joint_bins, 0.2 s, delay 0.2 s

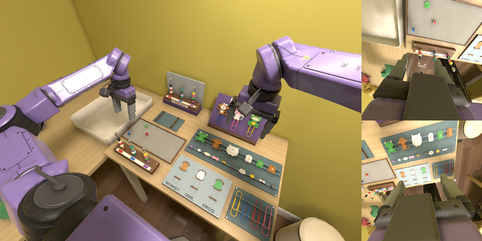R joints 134 1 57 78 114 93 -151, 488 39 286, 0 0 -100, 0 -100 0, 94. L joints 65 88 121 101 41 139 141, 395 491 187, -21 -1 -98, 2 -100 1, 69. Torso joints 770. Base. Camera 118 42 653, 57 36 -74, 53 -85 0

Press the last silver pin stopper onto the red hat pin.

128 128 128 128 128 128 128 255 129 127 128 127 126 130 127 188 128 128 128 128
